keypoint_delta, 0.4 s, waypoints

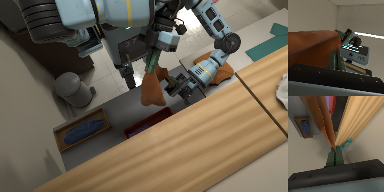R -10 487 287, -30 71 -64, 75 -24 -62, 2. L 68 679 346, -45 -88 -12, 71 -44 55, 2. Base. Camera 1045, -5 93 37, 100 6 0

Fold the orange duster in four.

R496501496498507510504505504 L507497504491504506494506491 B500500500
